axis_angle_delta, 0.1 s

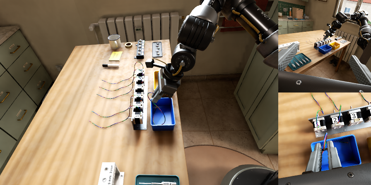R 323 -598 165, 36 -29 -89, -64 -77 0, 13. L 389 68 385, -4 -100 -7, -100 4 -2, 110. Camera 600 -252 664, -36 -59 -72, -79 60 -11

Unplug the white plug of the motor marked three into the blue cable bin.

right position: -1.8 -0.8 -3.7; rotation: -0.94 -0.32 -0.11 0.2; gripper: 0.8
left position: 0.0 0.1 0.0
